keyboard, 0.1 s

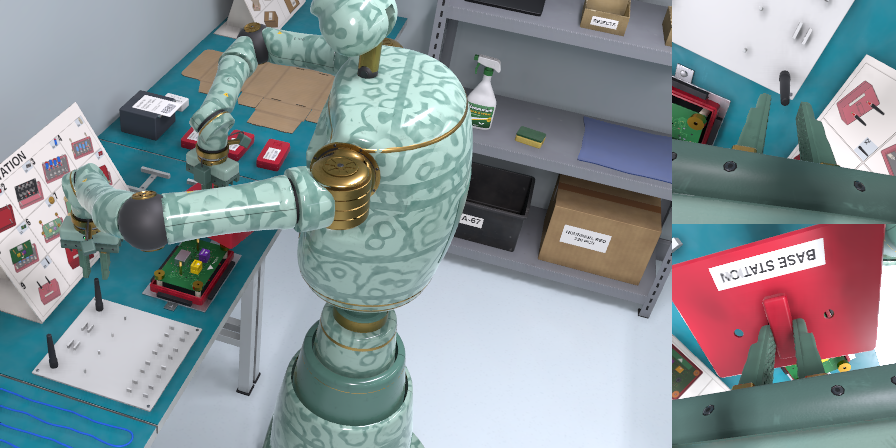R -169 1087 1447, 1 100 0, 84 -1 -55, 19. L -378 1122 1233, 0 100 0, -100 0 4, 27. Base. Camera 1226, 6 61 79, 100 -10 0

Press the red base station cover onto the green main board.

R> a7 r3 s13 e12 x10
